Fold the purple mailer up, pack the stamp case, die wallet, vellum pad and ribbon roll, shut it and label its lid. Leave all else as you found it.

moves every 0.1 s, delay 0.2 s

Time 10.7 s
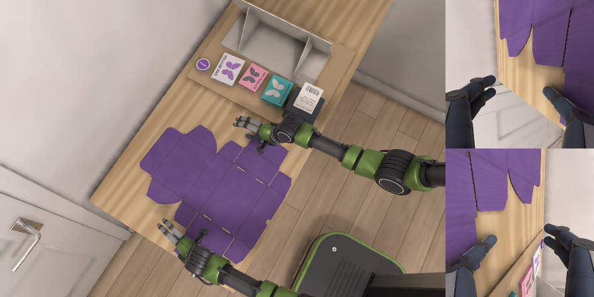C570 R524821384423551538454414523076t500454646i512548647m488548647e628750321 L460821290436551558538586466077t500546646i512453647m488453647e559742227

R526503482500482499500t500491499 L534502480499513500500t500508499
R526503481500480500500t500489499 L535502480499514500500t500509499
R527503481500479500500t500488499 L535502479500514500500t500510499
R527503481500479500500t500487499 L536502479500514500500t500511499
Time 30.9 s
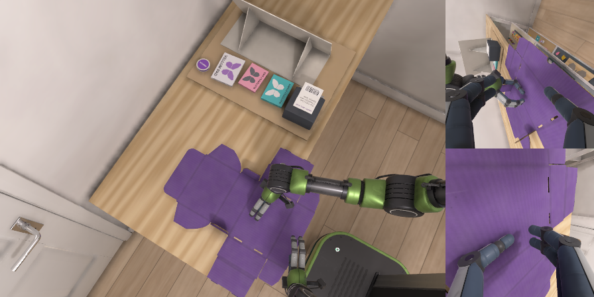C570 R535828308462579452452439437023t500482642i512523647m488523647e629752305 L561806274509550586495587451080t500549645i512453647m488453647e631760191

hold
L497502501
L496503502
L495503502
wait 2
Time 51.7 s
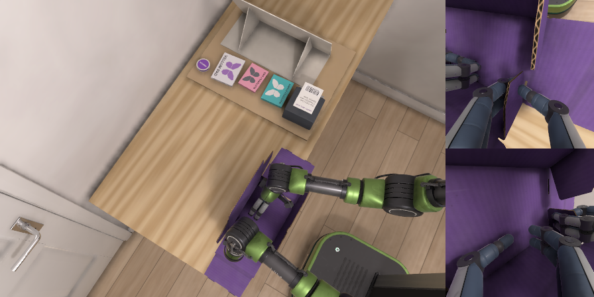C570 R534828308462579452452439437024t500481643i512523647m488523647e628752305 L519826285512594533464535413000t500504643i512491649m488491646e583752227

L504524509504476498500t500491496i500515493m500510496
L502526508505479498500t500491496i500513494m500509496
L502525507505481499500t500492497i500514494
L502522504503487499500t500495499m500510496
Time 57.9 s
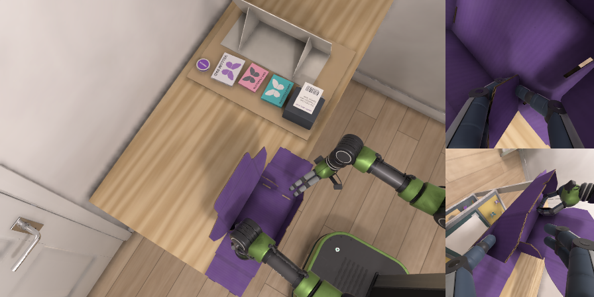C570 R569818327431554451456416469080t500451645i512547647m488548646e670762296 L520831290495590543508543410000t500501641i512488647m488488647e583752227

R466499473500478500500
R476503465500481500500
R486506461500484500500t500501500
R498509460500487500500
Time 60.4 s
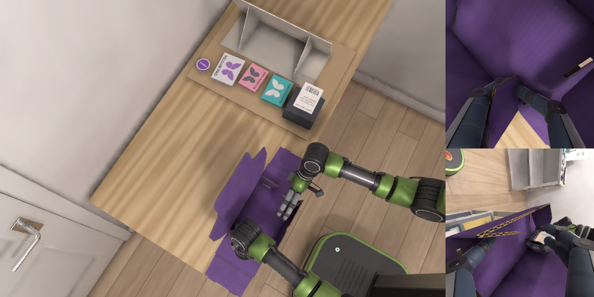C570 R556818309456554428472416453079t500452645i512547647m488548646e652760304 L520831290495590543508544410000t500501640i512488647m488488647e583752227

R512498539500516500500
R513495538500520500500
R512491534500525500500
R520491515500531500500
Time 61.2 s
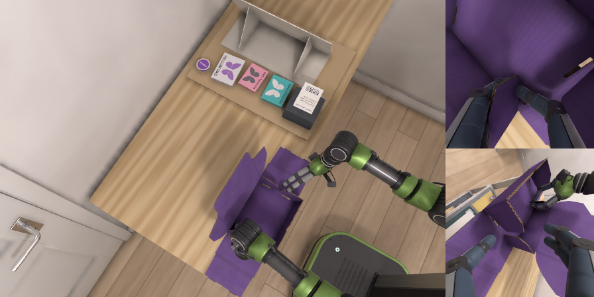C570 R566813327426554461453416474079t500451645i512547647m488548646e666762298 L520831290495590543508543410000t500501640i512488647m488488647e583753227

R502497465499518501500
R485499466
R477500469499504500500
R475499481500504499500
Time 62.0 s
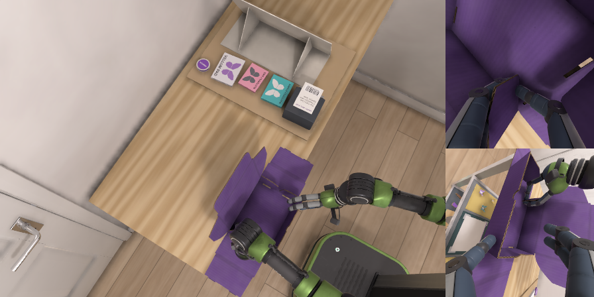C570 R566809310416554491447416494079t500451645i512547647m488548646e687760291 L520831290495590543508544410000t500501640i512488647m488488647e583752227

R494500505
R506502506500500499500t500500501
R517502509500498501500
R525503511
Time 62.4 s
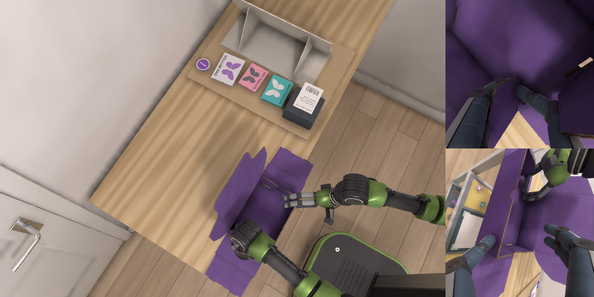C570 R563809311417556497444417498080t500451645i512547647m488548646e683761293 L520831290495590543508544410000t500501640i512488647m488488647e583752227

R529505514499497501500
R533517523499495502500
R538532534499493504500
R542543541499493505500
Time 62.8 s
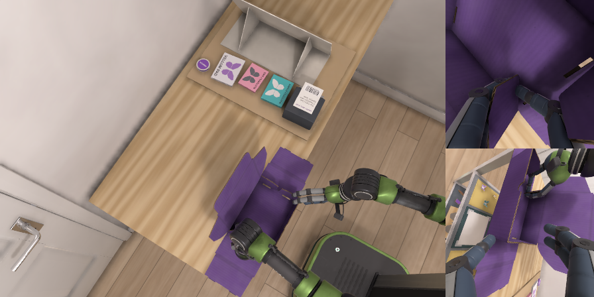C570 R572809315417555494445416496080t500451646i512547647m488548646e689760290 L520831290495590543508544410000t500501641i512488647m488488647e583752227

R544547544499492506500
R544547544500492506500
R542548544500493506500
R536551539500496507500
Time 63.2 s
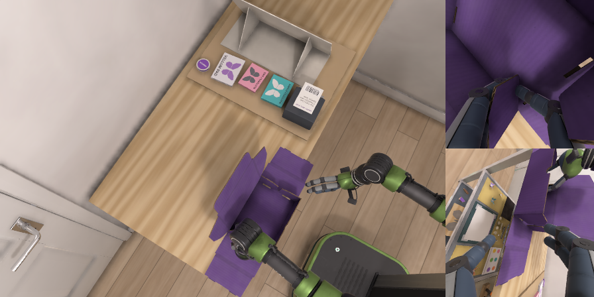C570 R587823328414549485451413493080t500451646i512547647m488548646e689758281 L520831290495590543508544410000t500501641i512488647m488488647e583752227

R527555533499501508500
R512557521499508511500
R500555512498513512500
R496540504499512508500
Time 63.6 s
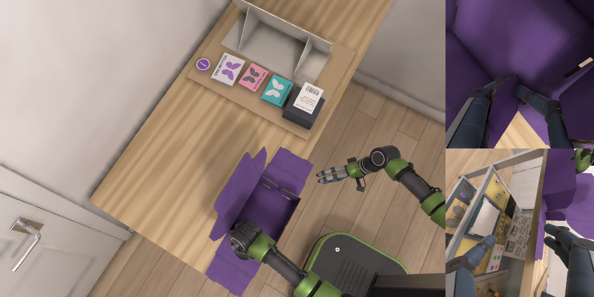C570 R599840341410540482461408492080t500451646i512547647m488548646e678760282 L520831290495590543508543410000t500501641i512488647m488488647e583752227

R496522502
R498509501500503500500
hold
hold
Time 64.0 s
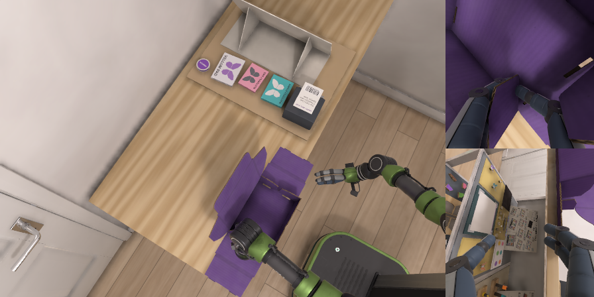C570 R599851343405530492470405497080t500451646i512547647m488548646e673761288 L520831290495590543508543410000t500501641i512488647m488488647e583752227

hold
R487502502495508503500
R475502504491516506500
R467503506487522508500
R467500507487522508500
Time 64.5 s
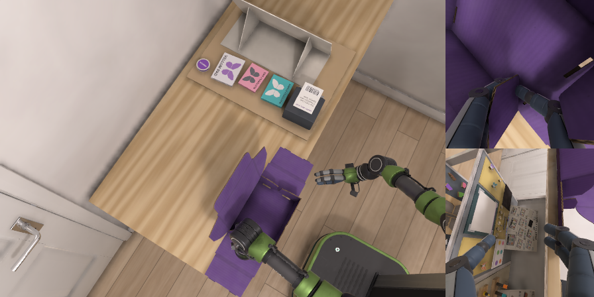C570 R598852343405530494470405499080t500451646i512547647m488548646e673761288 L520831290495590543508543410000t500501641i512488647m488488647e583752227

R475487507490516504500
R484471506493509500500
R489459503495502496500
R489455501495499494500
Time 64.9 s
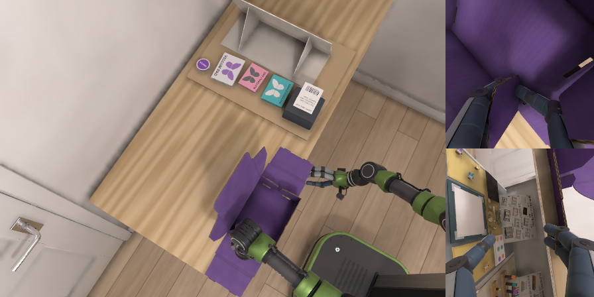C570 R588850345403522514481404518080t500451646i512547647m488548646e673761291 L520831290495590543508543410000t500501641i512488647m488488647e583752227

R487454498494497492500i500501499
R485455495493497491500i500502499
R481458489493498490500
R478461484494499490500
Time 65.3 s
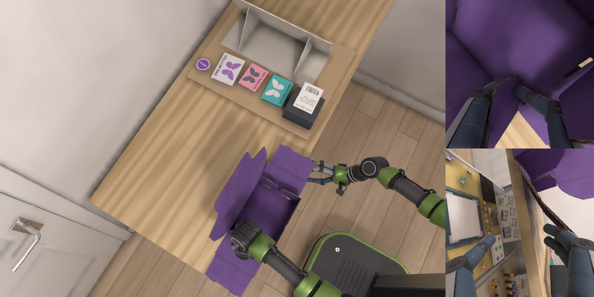C570 R585836345405528513475406525079t500451646i512546647m488548646e679760284 L520831290495590543508544410000t500501640i512488647m488488647e583752227

R476464480494500489500i500503500
R475466478496500488500
R473473477504498487500
R472480476512494486500
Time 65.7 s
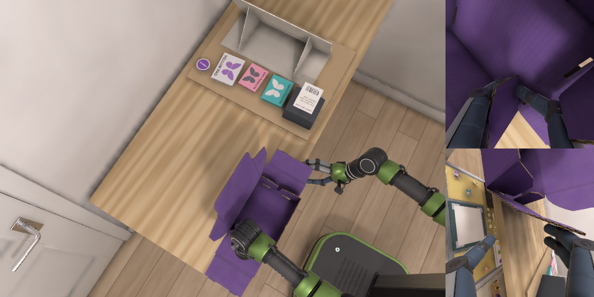C570 R579822340409540509464412531080t500451646i512548646m488548646e683760284 L520831290495590543508543410000t500501641i512488647m488488647e583752227

R471486477517492485500
R470490478517491485500
R469494482511493486500
R469498486505495485500
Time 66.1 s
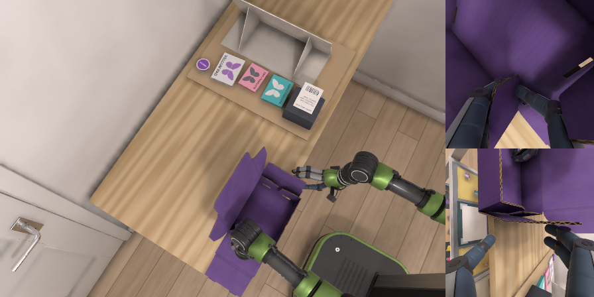C570 R571814332416554510449417521080t500451646i512549646m488548646e683760289 L520831290495590543508543410000t500501641i512488647m488488647e583752227

R471503493499500481500
R474507498496504476500i500500501
R480512501495507473500
R486515503495507472500
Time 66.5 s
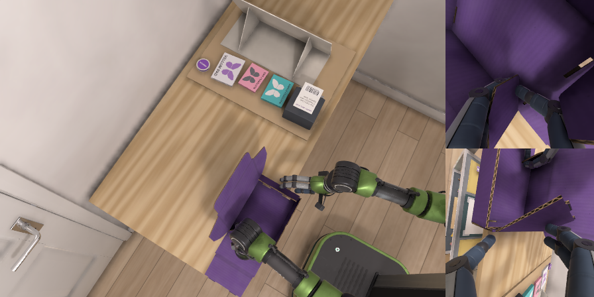C570 R562812326426567511434425510081t500451646i512549646m488548646e672762295 L520831290495590543508543410000t500501641i512488647m488488647e583752227

R492517502496504479500i500497500
R495518502497501487500i500496500
R498519501498499494500i500495500
R499518502498499496500i500494500
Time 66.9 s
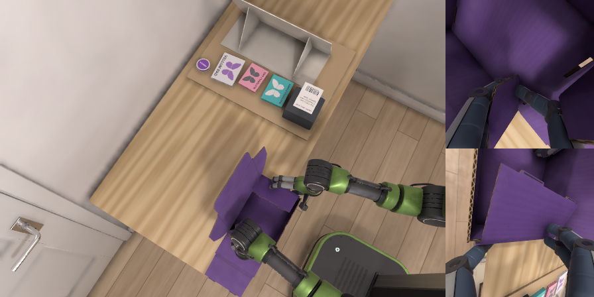C570 R557816326449585512417448518082t500451646i512552647m488548646e654760300 L520831290495590543508544410000t500501640i512488647m488488647e583752227

R499512502t500504500m500494501
R498504502499499496500t500505500m500491502
R494503501504495494500i500493501
R490505499510489493500t500504500i500492501m500490501
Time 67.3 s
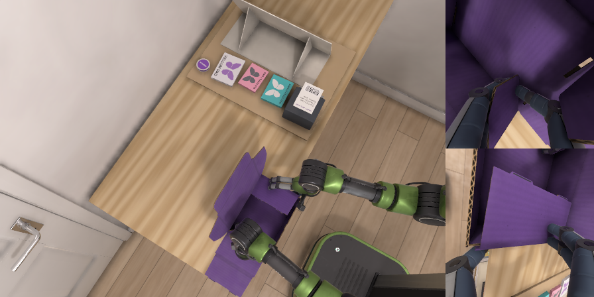C570 R557818326451587511415450518084t500451646i512553646m488552645e652760301 L520831290495590543508543410000t500501641i512488647m488488647e583752228

R486510497516483492500i500492501m500493501
R484514495518480491500t500495499i500498500m500499500
R488515496513484492500i500497501m500500501
Rt500495500
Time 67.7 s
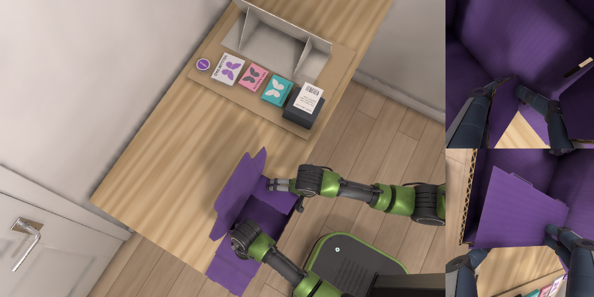C570 R555817326453587516412452505075t500457646i512550646m488548646e649759300 L520831290495590543508543410000t500501641i512488647m488488647e583752227

R496507501502496497500
Ri500498500
Ri500498500
Rm500498500
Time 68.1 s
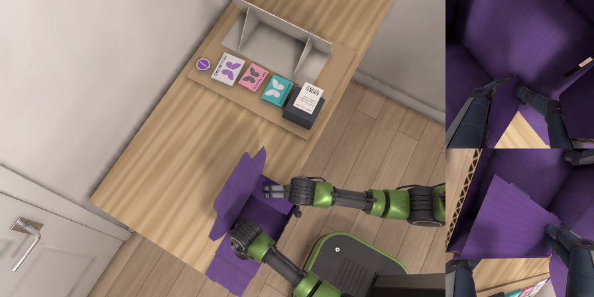C570 R552819325456587520410457487081t500451646i512549647m488549647e646759299 L520831290496590543508543410000t500501640i512488647m488488647e583752228

R499506501501498498500t500504500i500499500m500499500
R500507500503496497500i500501500m500501500
R500509500504494496500t500504500
R501509499505492495500t500504500
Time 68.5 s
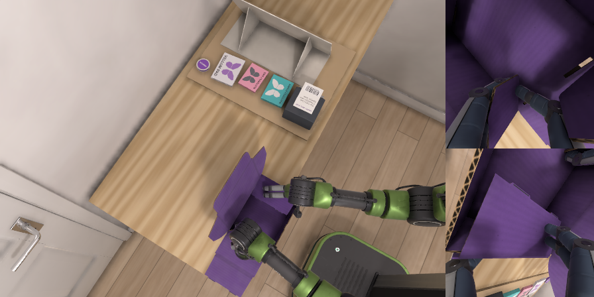C570 R552819325456587521410458485079t500452646i512549647m488549646e646759299 L520831290496590543508543410000t500501640i512488647m488488647e583752228

R500509499506492495500t500505500
R501509499506491495500t500505500i500499500m500499500
R501509500506492494500t500500499
R502509500507491494500t500505499i500494500m500494500
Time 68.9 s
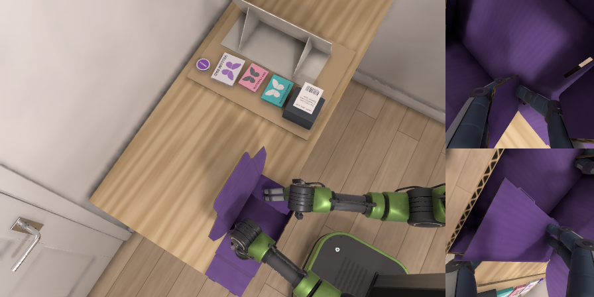C570 R553821324457587523410463475077t500457646i512551646m488552646e645759299 L520831290496590543508543410000t500501640i512488647m488488647e583752228

R502508500507492493500i500493501
R502508500508492493500t500505500i500493501m500493501
R502508501508492493500t500505500i500493500m500493500
R502508501508491493500i500493500m500493500
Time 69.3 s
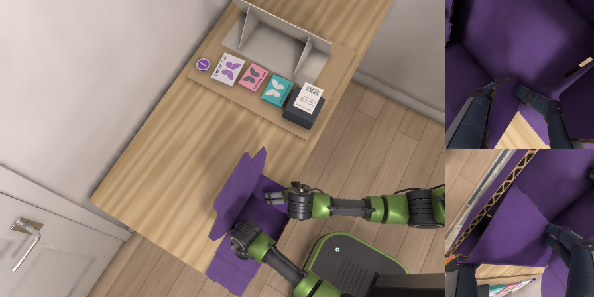C570 R553822323460588527411471464070t500462645i512549646m488549646e645758298 L520831290496590543508543410000t500501640i512488647m488488647e583752228

R502508501508491493500t500504500i500493500m500494500
R502508501508492493500t500504500i500493500m500493500
R502507502508491494500t500504500i500494500
R501506502509491494500t500504500i500494500m500494500
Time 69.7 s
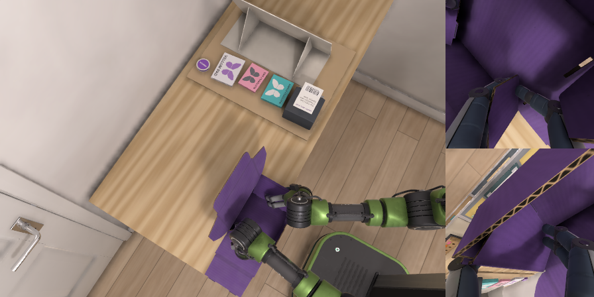C570 R555824323464588532414481453060t500466645i512544647m488544646e644758296 L520831290496590543508543410000t500501640i512488647m488488647e583752228

R501505502506493496500t500504500i500494500m500494500
Ri500494500m500494500
R499503502t500503500i500493500m500494500
Rt500503499m500494499
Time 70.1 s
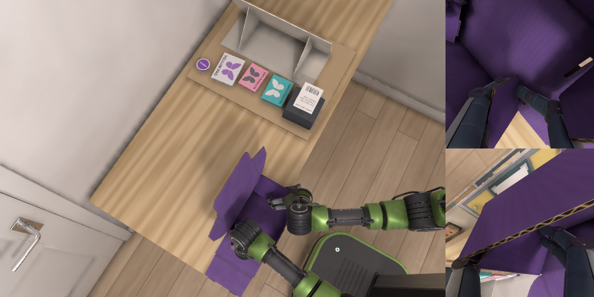C570 R555825323465586536418490444051t500471645i512540647m488540646e644758295 L520831290496590543508543410000t500501640i512488647m488488647e583752228

Rt500503499i500494499m500494499 L498502501500500500500
Rt500503499i500494499m500494500
Rt500503500
Rt500503500
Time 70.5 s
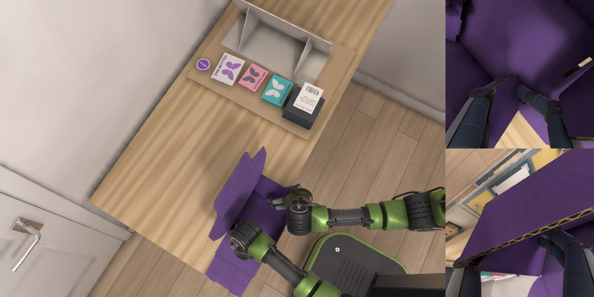C570 R555825324465587536418491443044t500474644i512535646m488536646e644758295 L520831290496590543508543410000t500501641i512487648m488488647e583752227

R501499499t500504500i500497500m500495500 Lt500496499m500510496
Rt500505499i500496500m500494499
Rt500506499i500495500m500493499
Rt500508498m500492499 Li500516494
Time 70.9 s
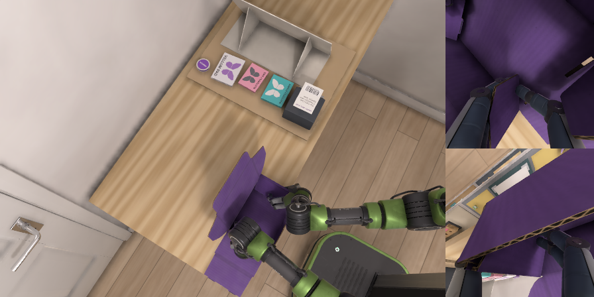C570 R555825324465587536418491443040t500476645i512532646m488534647e644758295 L519831291496590543508543410000t500501642i512487649m488489647e584753227

Rt500509497i500495499
Rt500510497i500495499m500492499
Rt500511497i500495499m500492499
Rt500511497m500491499
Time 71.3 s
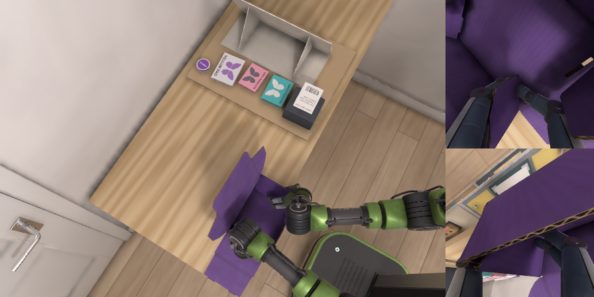C570 R555825324466587536418491443035t500478644i512528646m488531646e645758295 L519831291496590543508543410000t500501642i512487649m488489647e584753227

Rt500512496i500496499m500491498 Lt500495498
Rt500513496i500493499m500491498 L503509499t500487493i500524489m500517493
R498500499501498500500t500514496i500493499m500491498 L505517499499499500500t500478485i500532483m500525487
R498500499504495499500t500514495i500493499m500491498 L506520498t500477485i500533482m500526486
